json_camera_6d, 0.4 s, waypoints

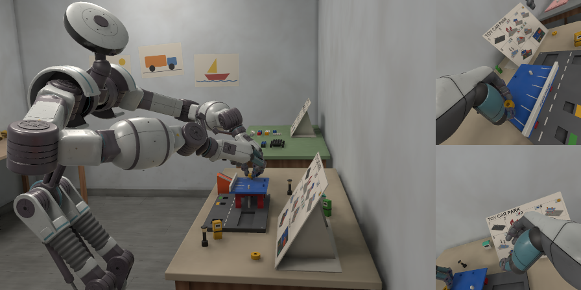R 101 61 1448, 35 42 84, 91 4 -41, 49, tips 21 23 153, 30 93 154, 6 93 154. L 139 116 1817, 8 98 17, -72 -6 70, 19, tips 22 -38 153, 29 -77 154, 6 -77 154. Base. Camera 601, -4 -98 -20
{"right": {"position": [0.101, 0.061, 1.448], "rotation": [0.205, -0.906, 0.370, 0.913, 0.040, -0.407], "gripper": 0.049, "thumb": [0.021, 0.023, 0.153], "index": [0.030, 0.093, 0.154], "middle": [0.006, 0.093, 0.154]}, "left": {"position": [0.139, 0.116, 1.817], "rotation": [-0.694, 0.175, -0.699, -0.716, -0.063, 0.695], "gripper": 0.019, "thumb": [0.022, -0.038, 0.153], "index": [0.029, -0.077, 0.154], "middle": [0.006, -0.077, 0.154]}, "base": [0.000, 0.000, 0.000]}

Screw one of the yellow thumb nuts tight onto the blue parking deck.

{"right": {"position": [0.101, 0.061, 1.448], "rotation": [0.205, -0.906, 0.370, 0.913, 0.040, -0.407], "gripper": 0.049, "thumb": [0.021, 0.023, 0.153], "index": [0.030, 0.093, 0.154], "middle": [0.006, 0.093, 0.154]}, "left": {"position": [0.149, 0.116, 1.814], "rotation": [-0.694, 0.170, -0.699, -0.716, -0.063, 0.696], "gripper": 0.022, "thumb": [0.023, -0.036, 0.152], "index": [0.029, -0.078, 0.154], "middle": [0.006, -0.079, 0.155]}, "base": [0.000, 0.000, 0.000]}
